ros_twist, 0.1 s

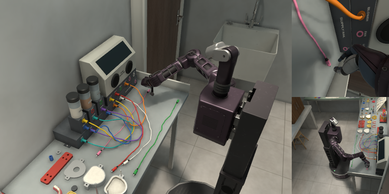R 580 -286 51, 6 -64 -77, 99 10 0, 10, tips 13 24 105, 13 56 106, 6 36 62, -9 34 55, -18 33 50. Base. Camera -119 849 1012, 42 -66 -62, -84 -54 0

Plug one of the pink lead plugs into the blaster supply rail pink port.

twist: {linear: {x: 0.004, y: -0.001, z: 0.003}, angular: {x: 0.05, y: 0.00, z: -0.04}}
gripper: {position: 0.010}
thumb: {thumb_x: 0.000, thumb_y: 0.000, thumb_z: 0.000}
index: {index_x: 0.000, index_y: 0.000, index_z: 0.000}
middle: {middle_x: 0.000, middle_y: 0.000, middle_z: 0.000}
ring: {ring_x: 0.000, ring_y: 0.000, ring_z: 0.000}
little: {little_x: 0.000, little_y: 0.000, little_z: 0.000}
cmd_vel: {linear: {x: 0.000, y: 0.000}, angular: {z: 0.00}}
